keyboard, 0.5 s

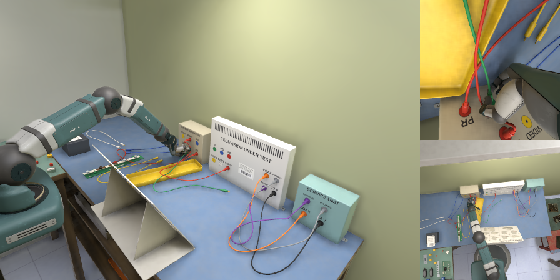R -78 679 1255, 85 34 41, -51 72 46, 2, tips 17 31 106, 19 53 108, 6 44 72. Base. Camera 720, 2 43 90, 100 -5 0

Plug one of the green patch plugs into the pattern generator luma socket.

> a3 r1 w2 i1 e6 j6 x2 thumb 0 1 0 index 0 -1 -1 middle 0 0 -5
